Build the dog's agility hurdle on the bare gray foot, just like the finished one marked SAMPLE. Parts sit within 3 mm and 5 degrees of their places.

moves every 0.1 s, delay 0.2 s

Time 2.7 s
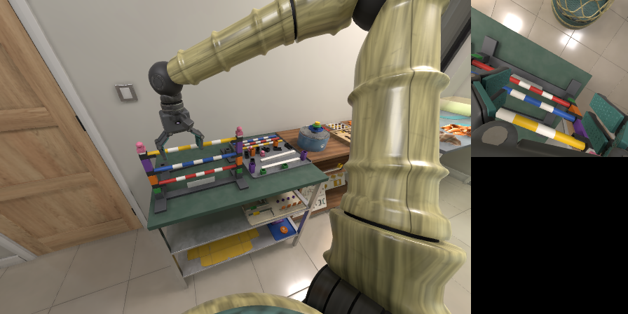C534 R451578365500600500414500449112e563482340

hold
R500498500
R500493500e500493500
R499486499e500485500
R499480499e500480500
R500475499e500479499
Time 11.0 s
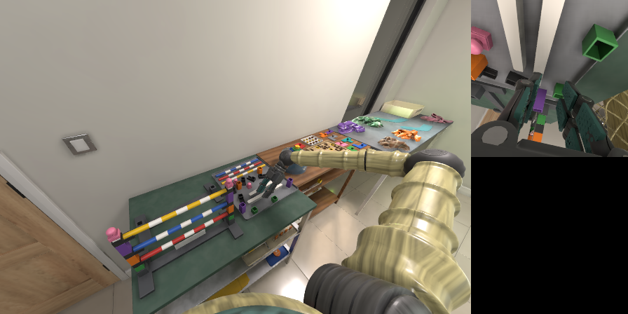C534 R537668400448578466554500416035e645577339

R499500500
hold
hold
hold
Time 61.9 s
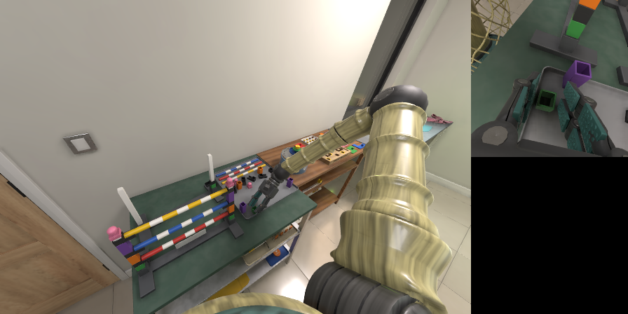C534 R525676381442571459443500582033e612537360

hold
R500499499500500500493
R500499499500500500504
hold
hold
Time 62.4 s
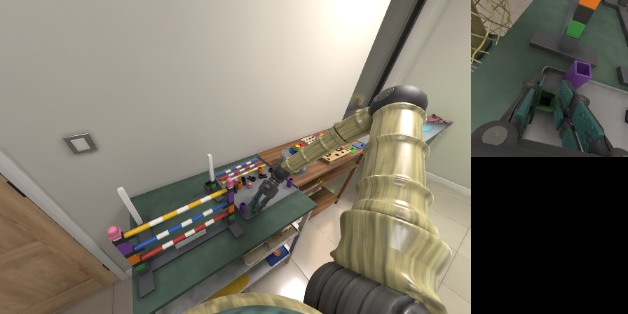C534 R525676381442571459443500582026e612537359

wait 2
R499490500
R499478500e503485491
R497466502e502476487
R493458505e497471487
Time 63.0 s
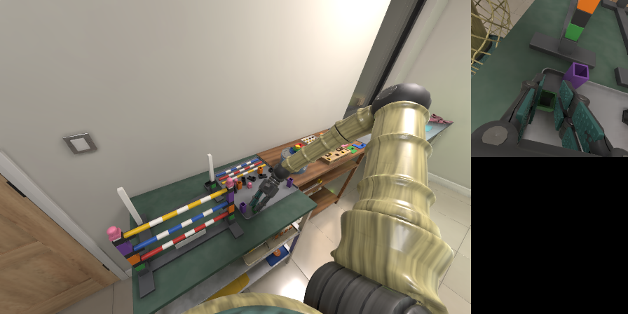C534 R525673381442571460443500582026e613536358

R480457510e488472493
R468462511500499499500e480477500
R458468509e473482506
R453473504
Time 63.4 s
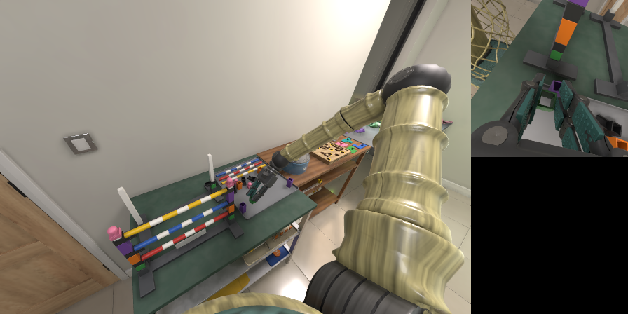C534 R519655385442571460443500582026e611524354

R449476500500500501500
R449478497
R450479495500500501500
R449479493
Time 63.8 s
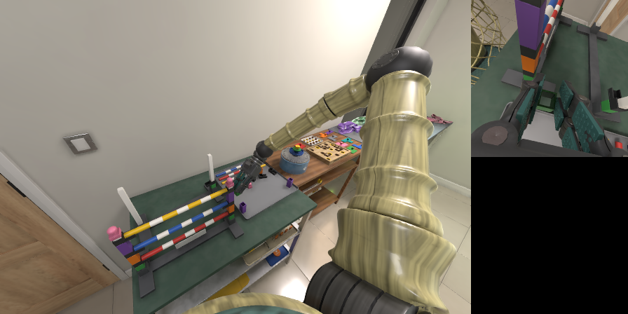C534 R498644386443571459442500581026e598516357

R449479491500500501500e472490505
R450479489e473490504
R450479488e471489503
R451478488e469489502
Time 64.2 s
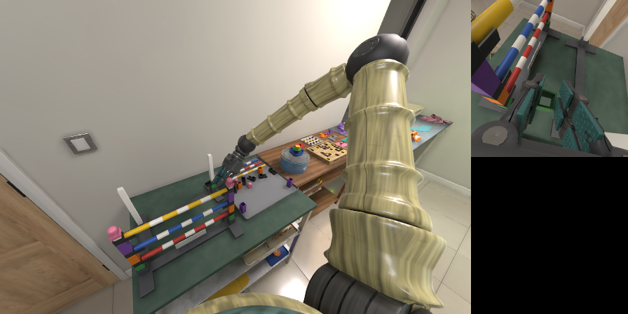C534 R479636383443571459441500581026e584510360

R451478488500500501500e469489501
R451479487e468490500
R451479486e467490499
R450478487e467490497
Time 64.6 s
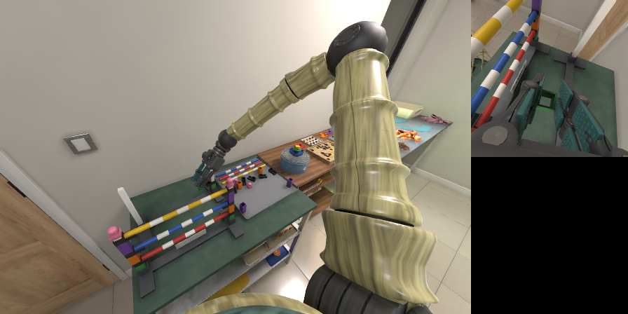C534 R457627378443571458441500581026e569505360

R451478487
R451478486500500501500
R451478486
R451479485
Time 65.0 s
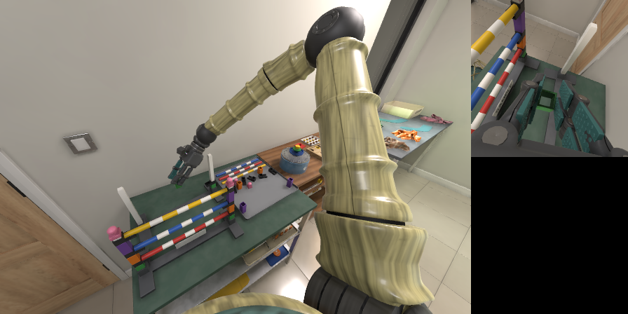C534 R433616371443571458441500581026e554499359

R451480485
R451481485
R450481486e464497493
R451482486500499501500
